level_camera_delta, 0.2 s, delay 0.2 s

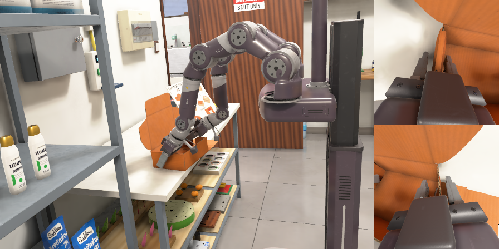R -57 508 1577, -85 53 4, 5 1 100, 43. L -148 531 1354, -49 83 25, 46 0 89, 40. Base. Camera 1339, -2 27 96, 100 9 0

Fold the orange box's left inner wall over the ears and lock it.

R499503500500500500500 L504497511501499504499 B500500500
